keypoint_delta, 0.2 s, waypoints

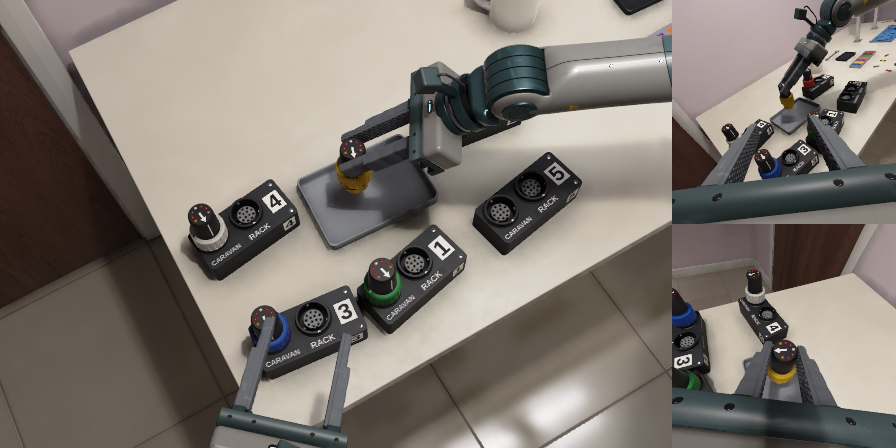R -36 950 542, -75 66 4, 6 0 100, 35. L -86 865 259, 14 37 92, 97 12 -20, 76. Camera 1095, -6 91 42, 100 6 0

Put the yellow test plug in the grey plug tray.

R500515500502500535498500465 L500500501500501500500500500
